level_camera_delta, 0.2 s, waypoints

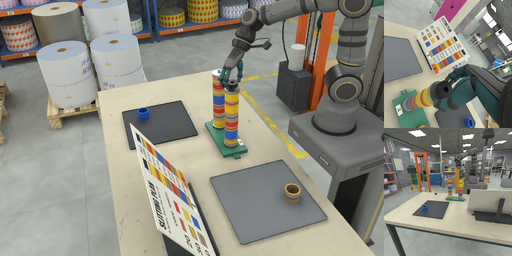R 109 574 1039, 1 100 1, -76 1 -65, 49, tips 13 8 104, 18 70 105, 3 70 105. Base. Camera 1646, -3 59 81, 100 5 0

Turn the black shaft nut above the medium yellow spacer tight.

R500499500499427501495t500504500i500496500m500496500 B500500500
